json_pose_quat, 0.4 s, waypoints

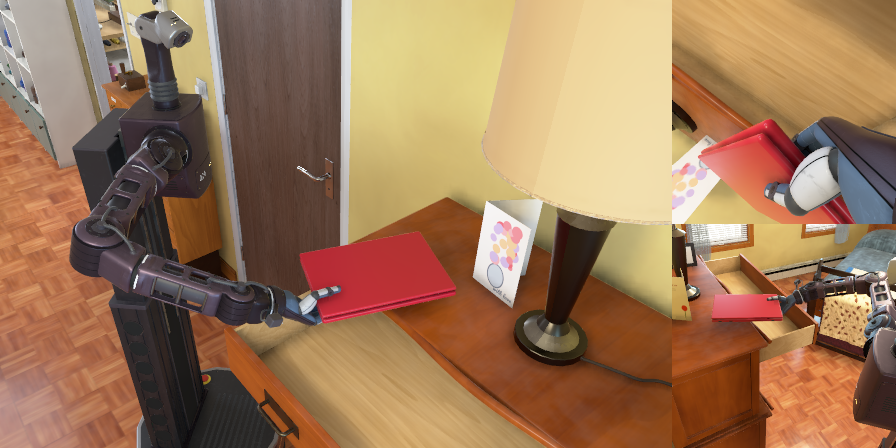R 508 -411 1265, 82 49 28, 24 14 -96, 16, tips 13 25 104, 17 53 106, 3 53 105, -10 52 102, -23 49 92. Camera 594 -1233 1998, -9 82 -56, 99 11 0
{"arm": {"position": [0.508, -0.411, 1.265], "rotation": [0.696, -0.523, 0.295, -0.395], "gripper": 0.016, "thumb": [0.013, 0.025, 0.104], "index": [0.017, 0.053, 0.106], "middle": [0.003, 0.053, 0.105], "ring": [-0.010, 0.052, 0.102], "little": [-0.023, 0.049, 0.092]}}

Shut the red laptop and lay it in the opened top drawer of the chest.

{"arm": {"position": [0.487, -0.467, 1.283], "rotation": [0.578, -0.459, 0.426, -0.523], "gripper": 0.001, "thumb": [0.015, 0.059, 0.087], "index": [0.017, 0.029, 0.095], "middle": [0.004, 0.040, 0.100], "ring": [-0.010, 0.046, 0.100], "little": [-0.023, 0.047, 0.091]}}
